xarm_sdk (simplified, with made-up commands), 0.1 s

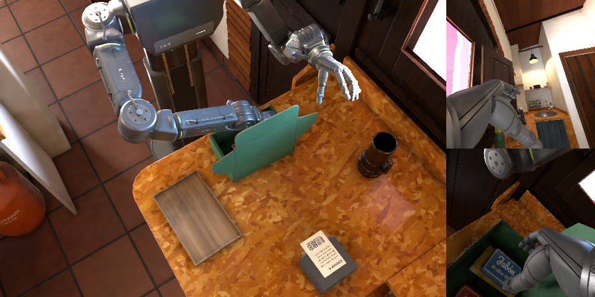R 412 140 100, 1 0 -100, -5 100 0, 62, tips 13 2 104, 18 76 105, 3 77 105, -10 77 102, -23 76 91. L 555 242 396, 81 -38 -44, -57 -37 -73, 81, tips 13 10 103, 18 -89 104, 3 -90 105, -11 -90 102, -24 -88 86. Base. Camera 1011 -230 1307, -44 16 -89, 42 91 -5
right.set_servo_cartesian([412.5, 139.7, 99.7, 179.9, 0.4, -177.0])
right.set_gripper_position(656)
right.move_thumb(12.5, 1.6, 104.3)
right.move_index(17.8, 76.2, 105.3)
right.move_middle(3.3, 76.6, 105.1)
right.move_ring(-10.4, 76.8, 102.0)
right.move_little(-22.7, 76.4, 91.2)
left.set_servo_cartesian([555.3, 241.6, 396.2, -121.1, -31.0, -97.6])
left.set_gripper_position(850)
left.move_thumb(12.6, 10.4, 103.3)
left.move_index(17.7, -89.1, 104.2)
left.move_middle(3.4, -89.6, 105.2)
left.move_ring(-10.5, -90.1, 102.1)
left.move_little(-23.7, -87.9, 85.7)
base.move(0.0, 0.0, 0.0)

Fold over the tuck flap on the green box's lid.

right.set_servo_cartesian([411.6, 140.0, 129.1, 180.0, 0.2, -176.9])
right.set_gripper_position(655)
right.move_thumb(12.4, 1.9, 104.4)
right.move_index(17.7, 76.4, 105.3)
right.move_middle(3.7, 76.9, 105.0)
right.move_ring(-10.8, 77.2, 101.9)
right.move_little(-23.2, 77.3, 90.9)
left.set_servo_cartesian([555.4, 241.7, 396.0, -121.1, -30.9, -97.5])
